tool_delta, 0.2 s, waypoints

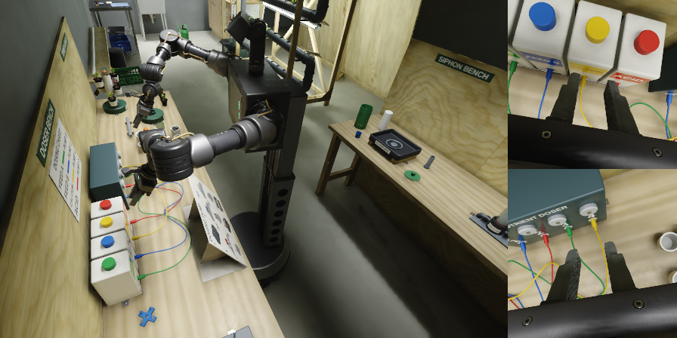R -562 759 1172, -51 84 -18, -33 0 94, 29. L -420 785 686, -54 81 -24, -41 0 91, 29. Base. Camera 1071, 4 66 75, 100 -6 0

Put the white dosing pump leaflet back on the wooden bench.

R485503452496495506500 L501500498500500500500 B500500500
